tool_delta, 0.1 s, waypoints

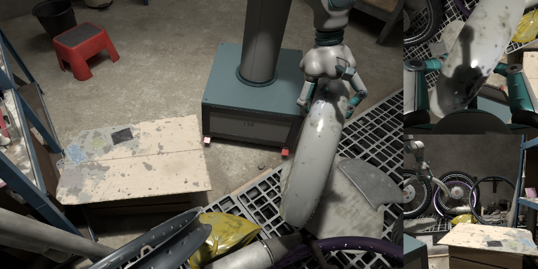R 313 508 485, 15 94 -31, -87 28 41, 58, tips 0 -56 178, 23 25 173, -19 19 171. Camera 925, -2 78 63, 100 2 0

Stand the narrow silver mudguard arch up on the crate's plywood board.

R497542466500500501486t500525494i496482496m502491498
